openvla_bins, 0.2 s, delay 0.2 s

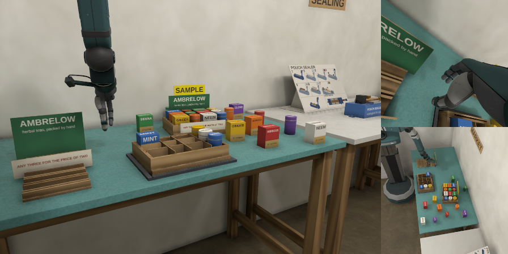R -271 -10 885, 1 97 25, -17 -24 96, 52, tips 15 13 124, 21 80 126, 4 80 126. Base. Camera 322, 0 -97 -25

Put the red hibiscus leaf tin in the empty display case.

128 128 128 128 128 128 138 128 128 128 128 128 128 128 128 128 147 128 128
